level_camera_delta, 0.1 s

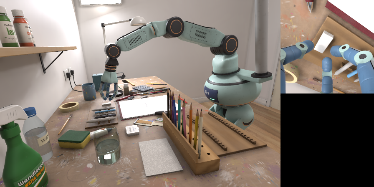R -199 269 814, -23 97 0, 22 5 -97, 27, tips 0 -34 147, 13 8 146, -13 7 147. Base. Camera 328, -2 30 95, 100 7 0

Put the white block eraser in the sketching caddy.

R501508499500499500500t500500500i500500500m500500500 B500500500
